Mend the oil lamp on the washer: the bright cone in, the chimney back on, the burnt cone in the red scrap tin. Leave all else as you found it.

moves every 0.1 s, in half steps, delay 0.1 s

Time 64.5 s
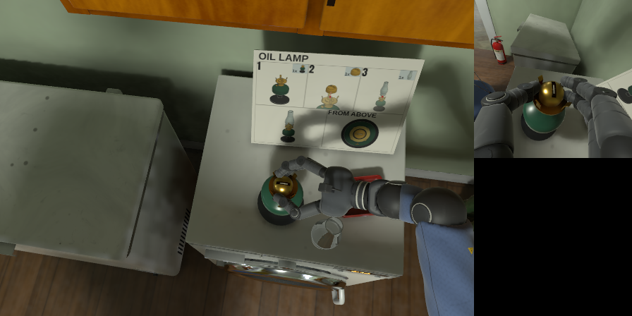C570 R511729319417549528522481596041t500464677i515524677m485532678e583690184

Ri500505500
hold
Ri500502500
Rt500499500
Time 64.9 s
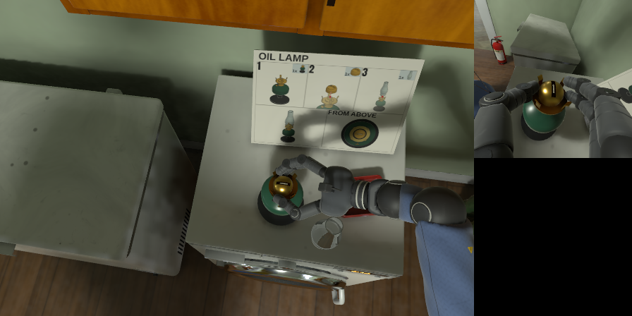C570 R511729319417549528522481596048t500462677i515529677m485535679e583690184

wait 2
R497476500
R499454498500502500500t500495500i500507501m500504500
R505436490500508506500t500496500i500509501m500505500
R514438480498518513500t500498500
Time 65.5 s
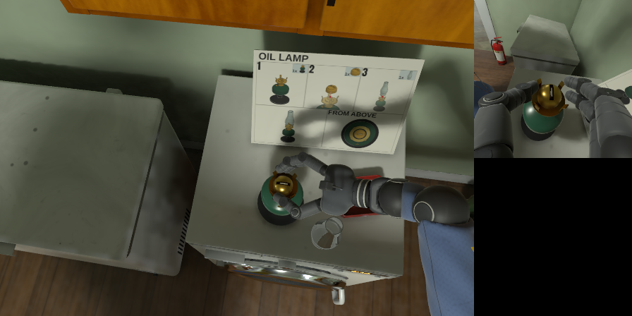C570 R511723319418548529523481596053t500460677i515532677m485537679e585688182

R538460459496526520500i500505501m500502500e531492399
R559488440497530524500e541474358
R571502430500534527500e541460337
R572506427502536527500i500501500e534450335
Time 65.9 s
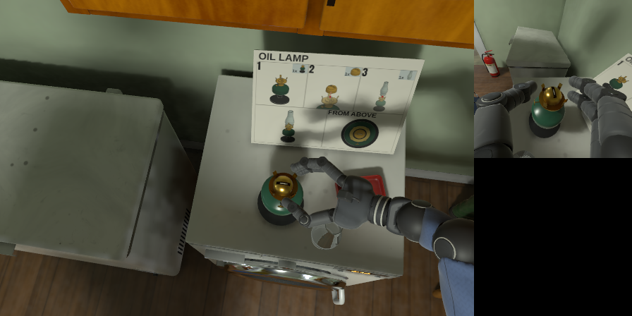C570 R521717311418538544543489590058t500459677i515539678m485540678e592683155

R570506428504536529500e526438344
R564506431505534527500e519428364
R556510440507530523500e510442396
R538518459505520514500e500476433
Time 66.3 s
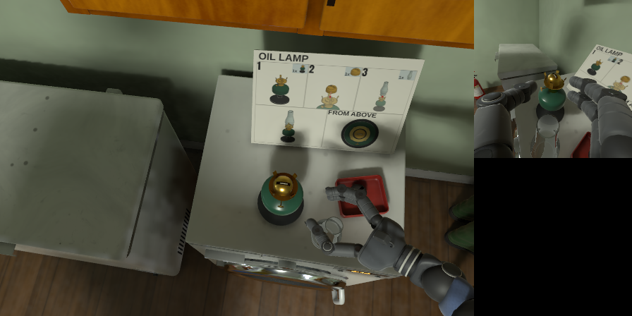C570 R536718297426523563564498576058t500459677i515540678m485540678e597669128

R517524477504510507500
R503516492
R500504497501502502500
hold
